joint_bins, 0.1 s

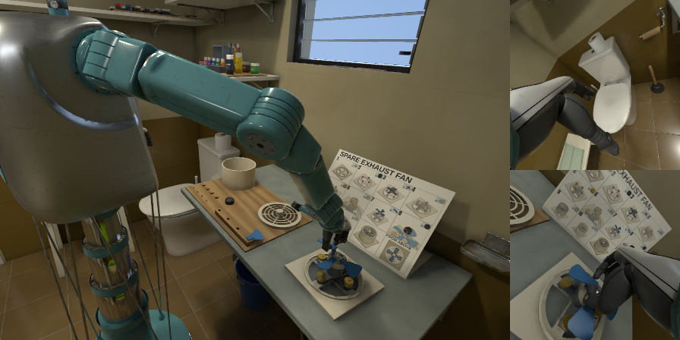R joints 64 67 -117 67 24 -5 86, 425 -559 102, 0 0 -100, 97 -22 0, 6, tips 18 31 107, 18 59 108, 7 44 63. L joints 16 78 -56 111 16 -48 90, 366 446 157, 0 0 -100, -91 -42 0, 96, tips 15 12 123, 21 -106 124, 4 -106 125. Torso joints 508. Base. Camera -194 -767 627, 69 59 -42, 66 -75 4

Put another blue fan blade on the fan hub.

135 125 114 122 135 139 130 0 128 128 128 128 128 128 128 128 128 128 128 128 128 128 128 128 255 128 128 128 128 128 128 128 128 128 128 128 128 128
